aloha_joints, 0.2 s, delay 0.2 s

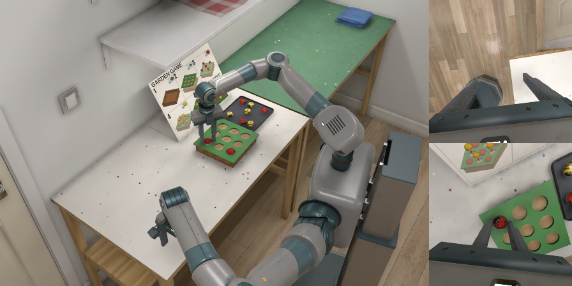R joints 105 38 -100 97 -79 88 -75, 626 -207 60, 0 0 -100, -73 -69 0, 42. L joints -24 115 40 119 117 -90 -61, 446 411 172, 0 0 -100, 97 -24 0, 128. Torso joints 504. Base. Camera 26 1073 1390, 29 -66 -69, -92 -39 -2
[-0.414, 2.011, 0.703, 2.076, 2.036, -1.576, -1.064, 1.00, 1.832, 0.660, -1.744, 1.696, -1.373, 1.535, -1.312, 0.33, 0.504, 0.000, 0.000, 0.000]

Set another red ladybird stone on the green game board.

[-0.413, 2.014, 0.705, 2.076, 2.037, -1.578, -1.063, 1.00, 1.888, 0.764, -1.730, 1.745, -1.341, 1.593, -1.505, 0.33, 0.503, 0.000, 0.000, 0.000]
